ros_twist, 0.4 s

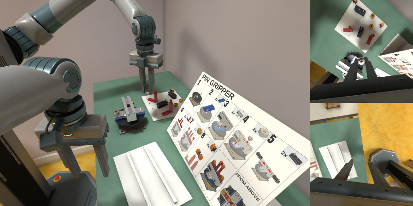R 485 -219 148, 0 1 -100, -100 -5 0, 64. L 609 173 166, 0 1 -100, 91 -41 0, 25. Base. Camera 666 -472 519, -4 84 -55, 100 2 -3

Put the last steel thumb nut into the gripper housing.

right_twist: {linear: {x: 0.000, y: -0.001, z: 0.000}, angular: {x: 0.00, y: 0.00, z: 0.00}}
right_gripper: {position: 0.064}
left_twist: {linear: {x: -0.044, y: -0.021, z: -0.103}, angular: {x: -0.02, y: 0.01, z: 0.47}}
left_gripper: {position: 0.001}
cmd_vel: {linear: {x: 0.000, y: 0.000}, angular: {z: 0.000}}
